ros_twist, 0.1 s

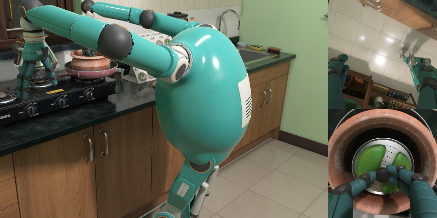R 621 -189 239, 0 0 -100, 3 100 0, 18, tips 0 -19 145, 12 15 146, -12 18 147. L 353 508 298, 0 0 -100, 0 -100 0, 126, tips 0 75 145, 12 -74 147, -12 -74 147. Base. Camera -427 1383 661, 35 -87 -36, -92 -38 3

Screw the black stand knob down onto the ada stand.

right_twist: {linear: {x: -0.007, y: 0.012, z: 0.000}, angular: {x: 0.02, y: 0.00, z: -2.09}}
right_gripper: {position: 0.003}
right_thumb: {thumb_x: 0.000, thumb_y: 0.000, thumb_z: 0.000}
right_index: {index_x: 0.000, index_y: 0.000, index_z: 0.000}
right_middle: {middle_x: 0.000, middle_y: 0.000, middle_z: 0.000}
left_twist: {linear: {x: 0.000, y: 0.000, z: 0.000}, angular: {x: 0.00, y: 0.00, z: 0.00}}
left_gripper: {position: 0.126}
left_thumb: {thumb_x: 0.000, thumb_y: 0.000, thumb_z: 0.000}
left_index: {index_x: 0.000, index_y: 0.000, index_z: 0.000}
left_middle: {middle_x: 0.000, middle_y: 0.000, middle_z: 0.000}
cmd_vel: {linear: {x: 0.000, y: 0.000}, angular: {z: 0.00}}
